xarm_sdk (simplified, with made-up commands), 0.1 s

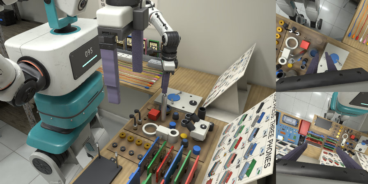R 383 -217 1256, 0 0 -100, 0 100 0, 128. L 363 285 926, -7 2 -100, -34 94 4, 28. Base. Camera 551 -603 1503, -29 78 -55, 94 33 -2
right.set_servo_cartesian([383.3, -217.0, 1255.9, -180.0, 0.0, 180.0])
right.set_gripper_position(850)
left.set_servo_cartesian([362.9, 284.5, 925.7, 177.6, -3.3, -159.8])
left.set_gripper_position(189)
base.move(0.0, 0.0, 0.0)

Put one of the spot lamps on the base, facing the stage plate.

right.set_servo_cartesian([383.2, -217.2, 1255.9, -180.0, 0.0, 180.0])
left.set_servo_cartesian([338.1, 229.7, 938.9, 178.0, -5.8, -171.6])
base.move(-0.1, 0.0, 0.0)
